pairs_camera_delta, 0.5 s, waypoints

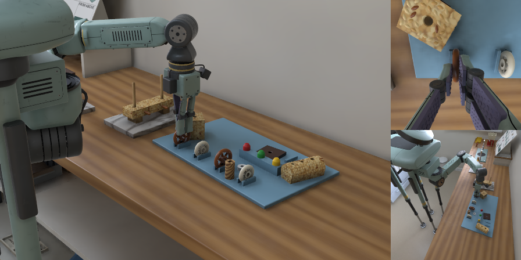R -34 -11 1409, -1 91 41, 62 32 -72, 9. Base. Camera 632, 1 -91 -41

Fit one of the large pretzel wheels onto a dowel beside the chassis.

position x=-4 y=-79 z=-25 rotation rx=+0.0 ry=-0.4 rz=-0.3 grip=-1
